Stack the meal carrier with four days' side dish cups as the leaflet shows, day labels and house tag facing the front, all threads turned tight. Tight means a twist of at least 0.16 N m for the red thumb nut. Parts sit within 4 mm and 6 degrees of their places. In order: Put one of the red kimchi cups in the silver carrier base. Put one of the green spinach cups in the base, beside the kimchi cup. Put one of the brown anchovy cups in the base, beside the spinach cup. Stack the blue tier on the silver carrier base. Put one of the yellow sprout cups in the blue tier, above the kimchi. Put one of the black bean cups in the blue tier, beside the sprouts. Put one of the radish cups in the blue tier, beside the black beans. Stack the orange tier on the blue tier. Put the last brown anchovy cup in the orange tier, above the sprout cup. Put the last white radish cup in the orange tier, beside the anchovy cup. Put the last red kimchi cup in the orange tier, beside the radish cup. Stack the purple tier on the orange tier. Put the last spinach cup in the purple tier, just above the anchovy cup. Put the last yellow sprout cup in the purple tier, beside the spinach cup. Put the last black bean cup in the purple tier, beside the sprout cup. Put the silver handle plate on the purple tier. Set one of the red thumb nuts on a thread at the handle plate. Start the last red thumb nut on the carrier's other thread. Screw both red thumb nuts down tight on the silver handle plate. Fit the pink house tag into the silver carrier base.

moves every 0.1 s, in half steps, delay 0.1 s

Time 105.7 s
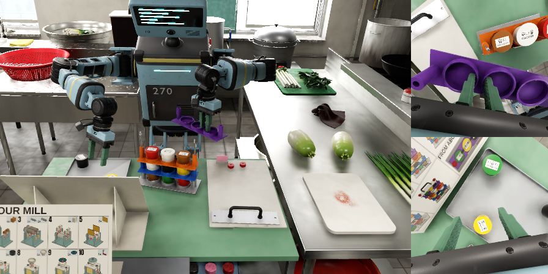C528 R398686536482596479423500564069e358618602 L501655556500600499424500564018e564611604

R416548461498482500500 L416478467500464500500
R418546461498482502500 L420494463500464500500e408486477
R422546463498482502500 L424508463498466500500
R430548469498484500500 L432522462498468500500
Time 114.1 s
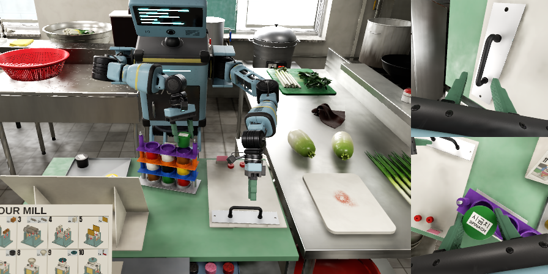C528 R484666551516595475414501449055e403610592 L546700504499585447501553585044e571637605

R500508496
R500516492
R500522492
R500524496
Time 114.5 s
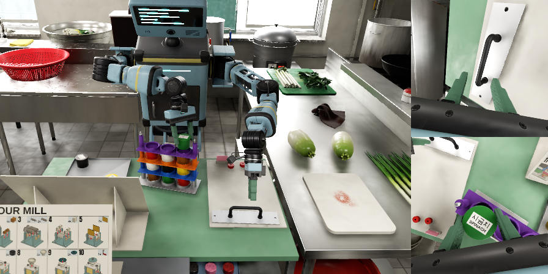C528 R484668550516595475414501449055e404611591 L546700504499585447501553585044e571637605

R500522498
R500518500500498500511
R500512500
R500504500500500500500
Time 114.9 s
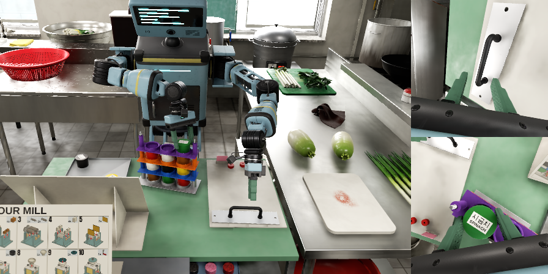C528 R484673549516595475415501448064e404614591 L546700504499585447501553585044e571637605

hold
R500498500
R500488500
R500474500
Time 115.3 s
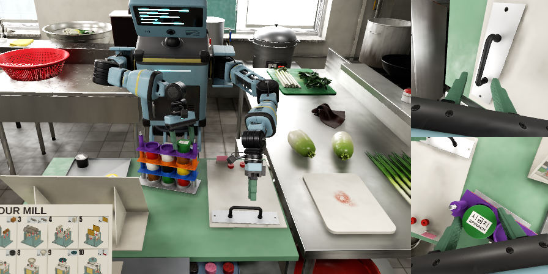C528 R484673549516595475414501448066e404614591 L546700504499585447501553585044e571637605

R498460500500502500500
R494454500502506500500
R480462500506518498500
R462478498510532494500
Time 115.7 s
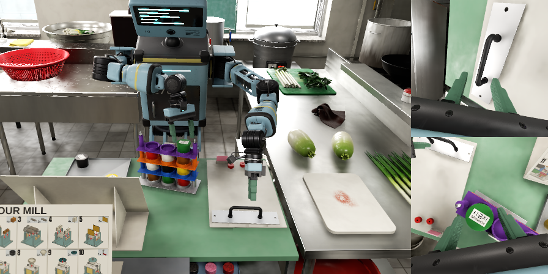C528 R483664549515596475413502451066e403611592 L546700504499585447501553585044e571637605

R446492496514546492500
R436502494518556492500
R436508494518560492500e458496504
R438512494518562494500
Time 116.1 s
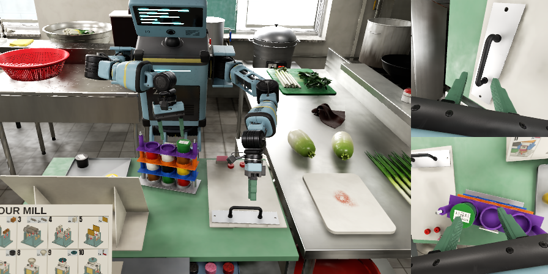C528 R471663549513597481402511486066e396609592 L546700504499585447501553585044e571637605

R440512492518562494500
R444516488518562496503
R446514486516562498500
R448516486516562498500
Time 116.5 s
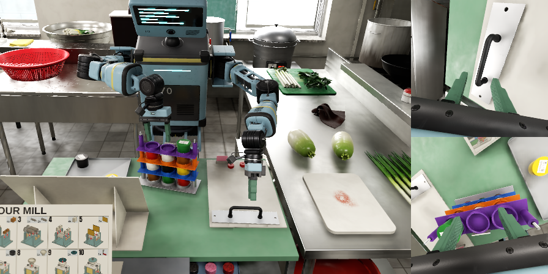C528 R459665547511599488405514528068e388610593 L546700504499585447501553585044e571637605

R446516486514564500500
R446514486514562500500e482502502
R446512486514562502500e484498504
R444512486514562504500e484500504
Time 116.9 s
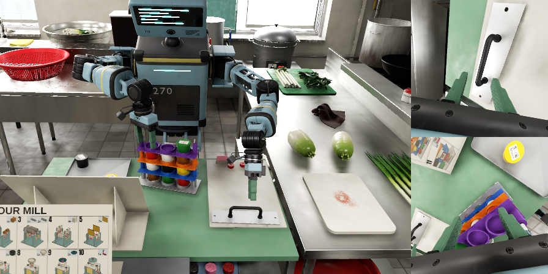C528 R446669544507600496433508574069e383611593 L546700504499585447501553585044e571637605

R444514490512562504500 L500498500
R444516492512564504500
R446518494512564506500
R450524496512562508500
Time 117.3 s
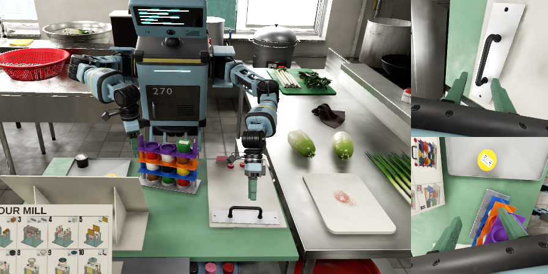C528 R434672542504600504475497597069e379612594 L546700504499585447501553585044e571637605

R456530500510562510500
R460536504510562510500
R466540508510562512500
R470544508508562512500e500508498
